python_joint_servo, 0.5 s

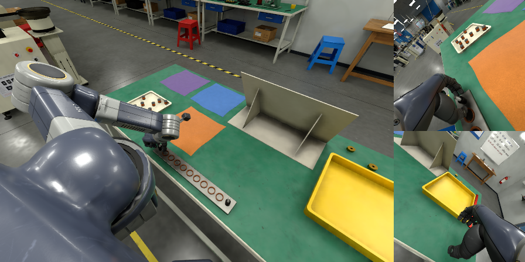R joints 99 74 -78 140 67 -79 35, 336 -276 173, 1 0 -100, 100 4 1, 64, tips 15 7 125, 21 86 125, 4 87 126, -13 87 121, -28 89 109. L joints 83 96 -126 111 49 -76 133, 322 490 29, 0 0 -100, 1 -100 0, 29, tips 15 -25 124, 23 -69 125, 6 -69 125, -10 -40 66, -22 -39 59. Torso joints 525. Base. Head 43 46. Camera 91 55 607, 51 48 -72, 68 -73 0
right.servo_j([1.733, 1.292, -1.367, 2.452, 1.161, -1.378, 0.619])
right.gripper.move(0.064)
right.move_thumb(0.015, 0.007, 0.125)
right.move_index(0.021, 0.086, 0.125)
right.move_middle(0.004, 0.087, 0.126)
right.move_ring(-0.013, 0.087, 0.121)
right.move_little(-0.028, 0.089, 0.109)
left.servo_j([1.452, 1.680, -2.198, 1.929, 0.862, -1.334, 2.316])
left.gripper.move(0.029)
left.move_thumb(0.015, -0.025, 0.124)
left.move_index(0.023, -0.069, 0.125)
left.move_middle(0.006, -0.069, 0.125)
left.move_ring(-0.010, -0.040, 0.066)
left.move_little(-0.022, -0.039, 0.059)
torso.move(0.525)
base.move(0.000, 0.000, 0.000)
head.move(0.750, 0.799)

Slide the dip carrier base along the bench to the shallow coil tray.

right.gripper.move(0.065)
right.move_thumb(0.015, 0.007, 0.124)
left.servo_j([1.459, 1.686, -2.188, 1.926, 0.881, -1.325, 2.298])
left.gripper.move(0.021)
left.move_index(0.023, -0.060, 0.125)
left.move_middle(0.006, -0.061, 0.125)
left.move_little(-0.022, -0.039, 0.058)
head.move(0.749, 0.799)
